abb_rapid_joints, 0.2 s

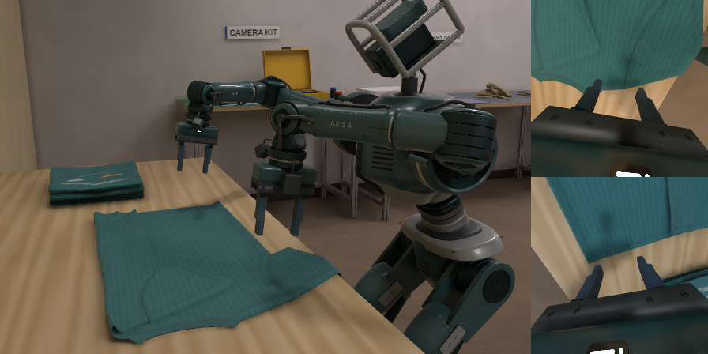R joints 114 58 -106 95 -82 86 -54, 504 -322 923, 16 0 -99, 99 0 16, 61. L joints 116 54 -106 109 100 -86 -37, 454 244 924, 14 0 -99, -99 0 -14, 60. Torso joints 261. Base. Camera 784 1180 1269, -30 -92 -24, -95 31 -1
T_ROB_R: MoveAbsJ [113.9,58.1,-105.7,95.2,-82.3,86.1,-54.1], vmax, fine, tool0;
T_ROB_R: g_MoveTo 60.6;
T_ROB_L: MoveAbsJ [116.4,54.5,-105.5,109.1,99.7,-86.2,-37.1], vmax, fine, tool0;
T_ROB_L: g_MoveTo 60.4;
Set_torso [261.2];
Set_base [0.0,0.0,0.0];

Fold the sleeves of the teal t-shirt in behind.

T_ROB_R: MoveAbsJ [113.4,59.9,-106.0,98.1,-81.9,86.8,-53.1], vmax, fine, tool0;
T_ROB_R: g_MoveTo 57.6;
T_ROB_L: MoveAbsJ [116.0,54.9,-105.4,114.2,100.7,-86.6,-32.6], vmax, fine, tool0;
T_ROB_L: g_MoveTo 59.0;
Set_base [-0.1,0.2,0.0];
